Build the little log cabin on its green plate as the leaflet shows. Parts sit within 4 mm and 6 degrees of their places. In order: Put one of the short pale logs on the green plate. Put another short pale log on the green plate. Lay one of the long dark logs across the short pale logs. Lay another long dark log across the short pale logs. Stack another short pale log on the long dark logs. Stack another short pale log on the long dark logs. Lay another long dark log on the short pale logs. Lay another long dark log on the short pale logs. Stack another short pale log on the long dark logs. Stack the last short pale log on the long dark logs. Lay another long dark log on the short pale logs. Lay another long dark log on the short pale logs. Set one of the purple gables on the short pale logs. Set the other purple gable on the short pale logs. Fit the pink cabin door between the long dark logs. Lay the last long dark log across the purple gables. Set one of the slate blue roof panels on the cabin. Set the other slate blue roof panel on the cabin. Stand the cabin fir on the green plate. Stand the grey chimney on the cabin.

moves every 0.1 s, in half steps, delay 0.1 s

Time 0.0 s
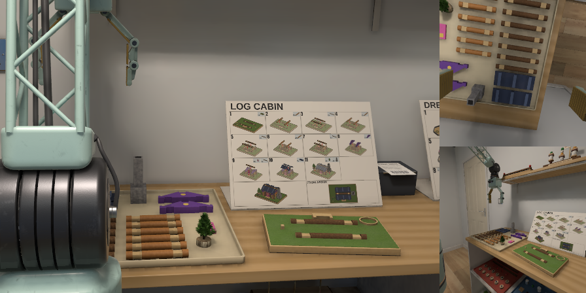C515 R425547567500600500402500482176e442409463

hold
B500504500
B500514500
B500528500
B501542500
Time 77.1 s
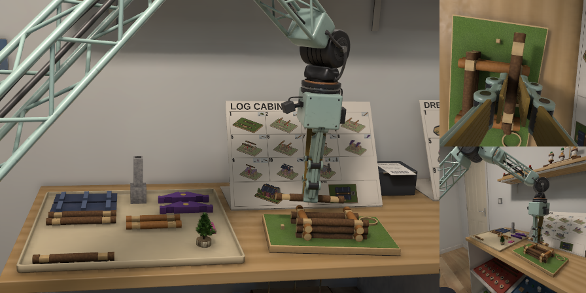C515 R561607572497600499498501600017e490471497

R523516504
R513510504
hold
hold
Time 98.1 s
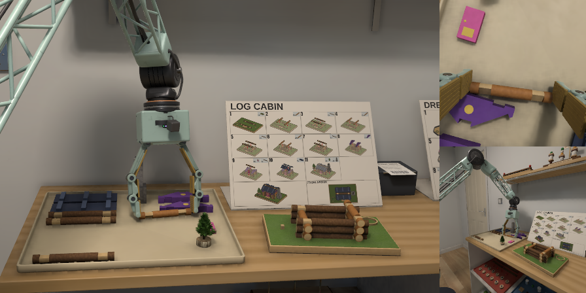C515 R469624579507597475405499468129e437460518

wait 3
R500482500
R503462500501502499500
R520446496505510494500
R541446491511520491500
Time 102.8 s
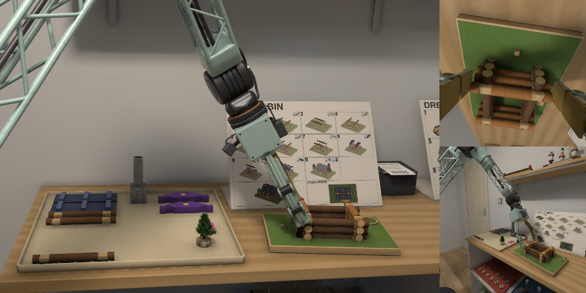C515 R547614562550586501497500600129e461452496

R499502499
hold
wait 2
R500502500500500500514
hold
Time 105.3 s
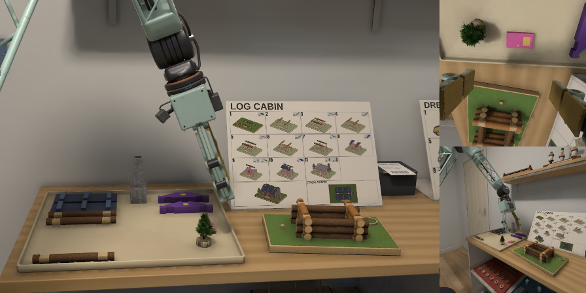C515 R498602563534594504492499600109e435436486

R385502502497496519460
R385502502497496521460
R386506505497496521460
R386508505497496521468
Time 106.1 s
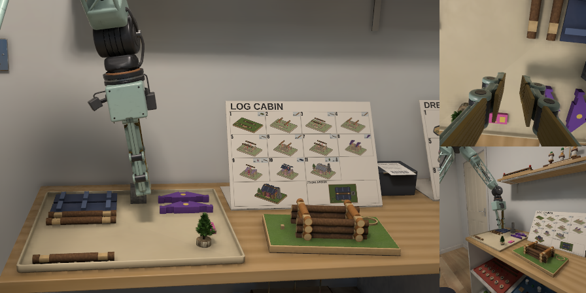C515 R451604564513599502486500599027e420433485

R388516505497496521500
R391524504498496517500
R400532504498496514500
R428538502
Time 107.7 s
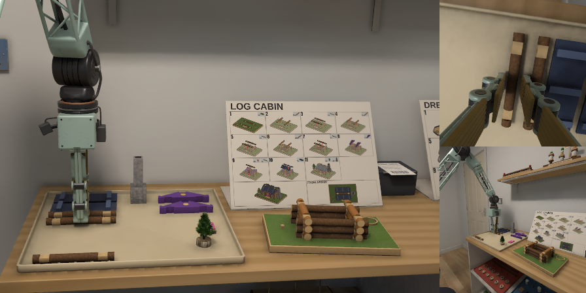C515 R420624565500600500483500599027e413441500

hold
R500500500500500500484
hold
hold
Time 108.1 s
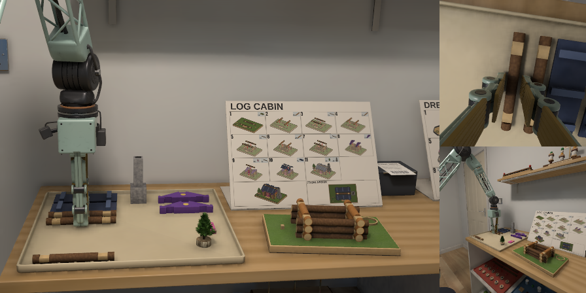C515 R420624565500600500483500599026e413441500

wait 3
R500500500500500500493
hold
hold
R500480500
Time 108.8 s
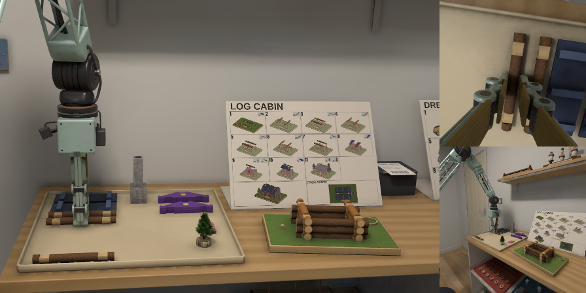C515 R420624565500600500483500599017e413441500

R506460500
R532442497
R565444494499502501500
R594452491
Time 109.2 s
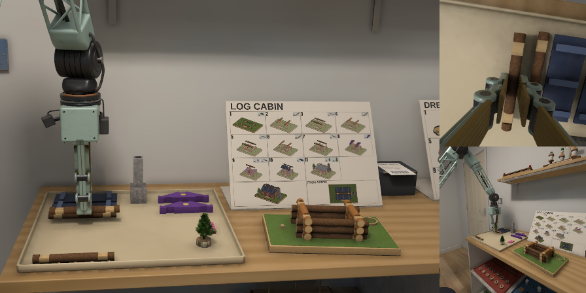C515 R426614565500600500483500599017e415437492

R609468490500504500500
R617480490500504497500
R618484488500504497500
R617488490498504496500
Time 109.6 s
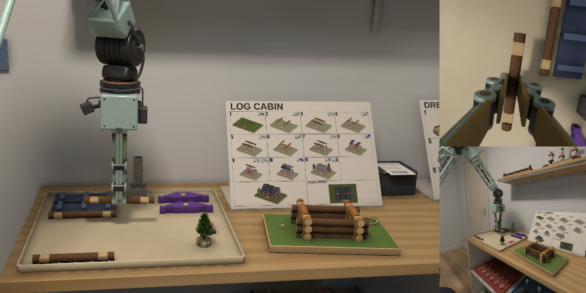C515 R449608562498600501486499599017e428435487

R618490488498504496500
R620490489500504494500
R620490489500504494500
R620492489500504494500
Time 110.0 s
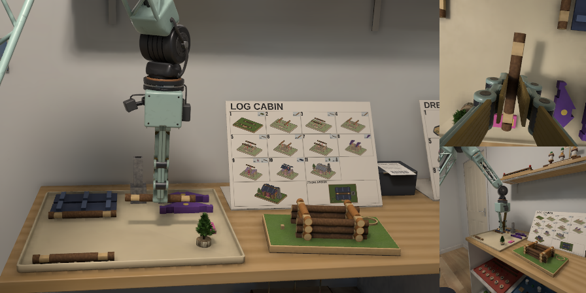C515 R474606560498600501488499599017e440437485

R618494488498504496500
R618494488498506496500
R618496491
R618496491500504494500
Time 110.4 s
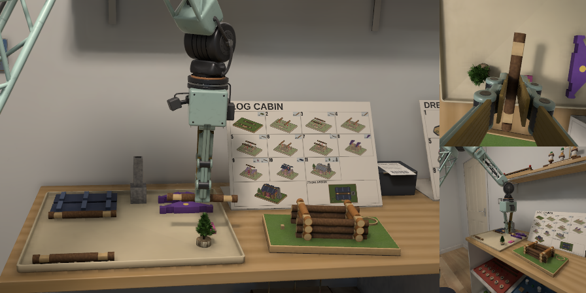C515 R498604558498600500492500600017e452440485

R618496488501504496500
R618496488501504496500
R620496489500504497500
R618498491498504496500
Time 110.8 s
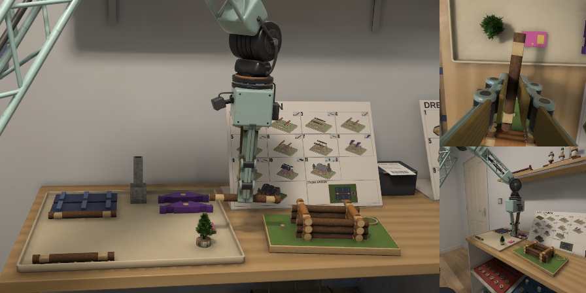C515 R523603555498600500494499600017e465445484

R620498489498506496500
R620500489
R620502489501504496500
R617504490
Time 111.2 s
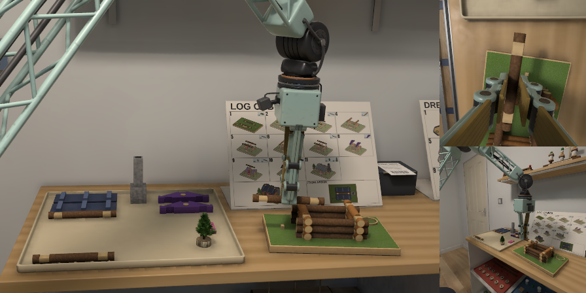C515 R547602553498600500497500600017e479453484

R611508490501502496500
R585514493
R552520496
R524516497
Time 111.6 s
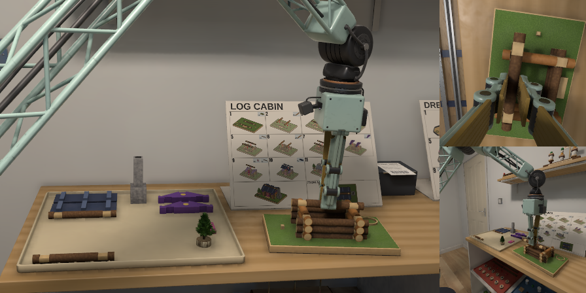C515 R565604551498600500498500600017e490461484

R511512499
R504504501
hold
hold
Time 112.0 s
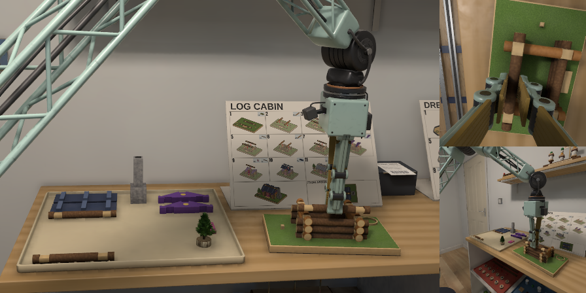C515 R566606551499600500498500600017e490461485

hold
R500508500500502500500
R500516500
R500520500
R499516501
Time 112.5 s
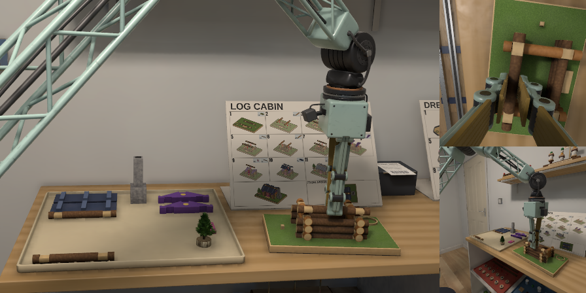C515 R566608551499600500499500600017e491462485

R499510501501500499500
hold
hold
hold
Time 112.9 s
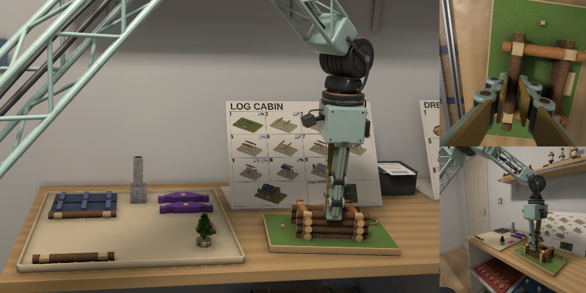C515 R566610551500600501499499600017e490462485

hold
R501500499500500500510
R501500499500500500509
R500500500
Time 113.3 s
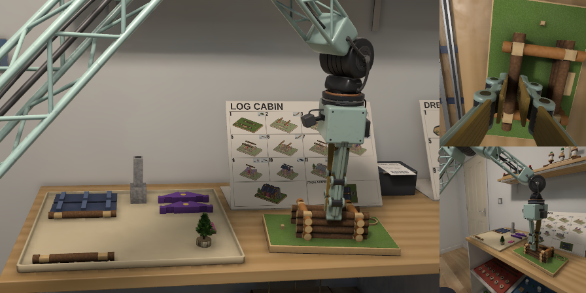C515 R566610551500600501499499600024e491462485

hold
hold
hold
R500482500
R496464499
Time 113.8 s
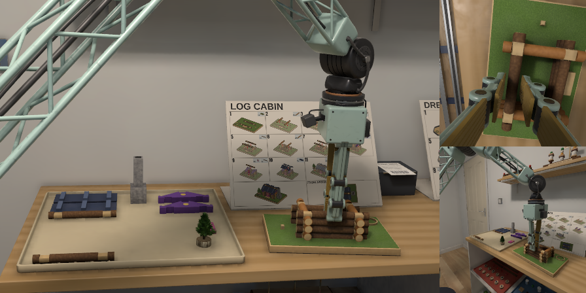C515 R566610551500600501499499600026e490462485

R467452492
R432456482
R404468475499498499500
R394482472
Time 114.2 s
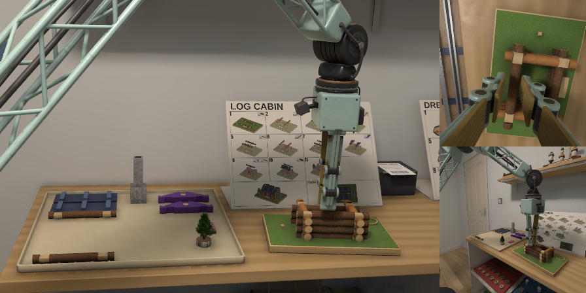C515 R557601549501600501499499600026e480452480

R388494472499496501500
R388496469497496503500
R389498470499496504500
R388500472497496506500
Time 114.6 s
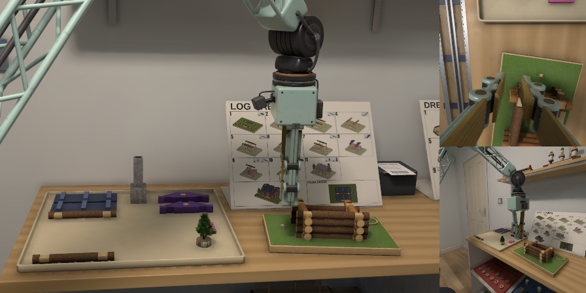C515 R534599543502600501496499600026e466441475

R387500471497496506500
R387500471497496503500
R388502469497494503500
R388502472
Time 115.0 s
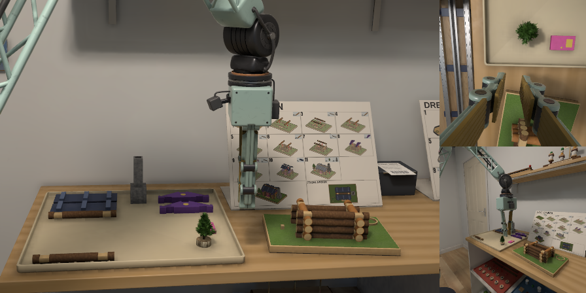C515 R511599537502600501494499600026e452433469

R388504472497496506500
R387504471497496506500
R387504471499496504500
R388506472499496504500
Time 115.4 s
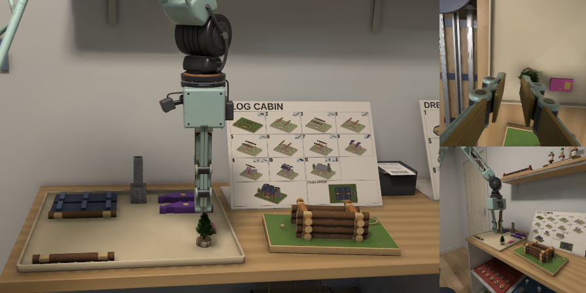C515 R487600531502600500490500600026e439427464

R388506469499496504500
R388510472497496506500
R388510472497496506500
R388512472499494507500
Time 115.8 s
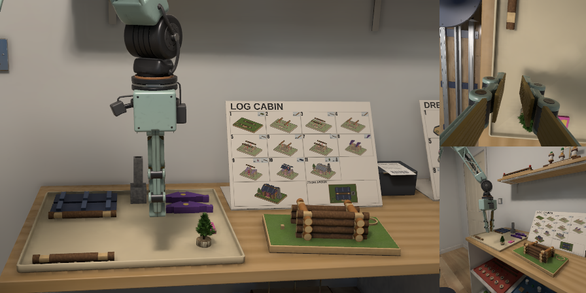C515 R464601525502600500487500599026e428423460

R388514472
R388520472499496504500
R392530473
R402538474
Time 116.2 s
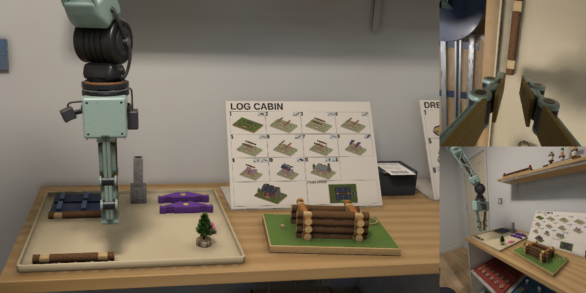C515 R441605519503600500484500599026e418421458

R434540484499498507500
R464538492
R487528496
R494516500
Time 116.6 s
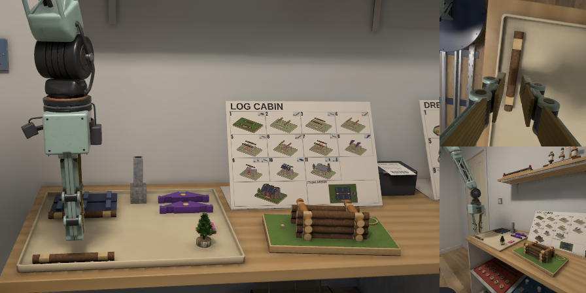C515 R429613516501600500483501599026e416423464

R499506499
hold
hold
hold
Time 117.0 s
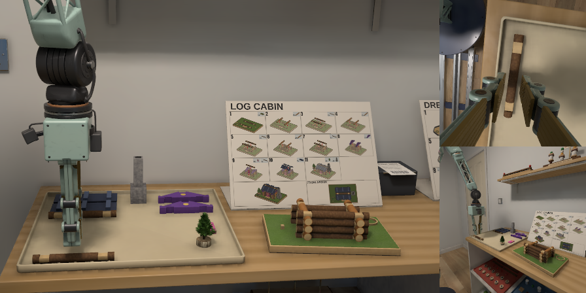C515 R429614516500600500483500599026e416423465

R500522503
R500542503
R500552503
R500542497
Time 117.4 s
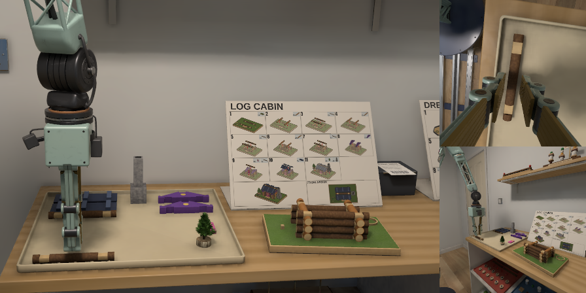C515 R429620516500600499483501599026e418427473

R500524500
hold
R500498500
R500500500501500499484
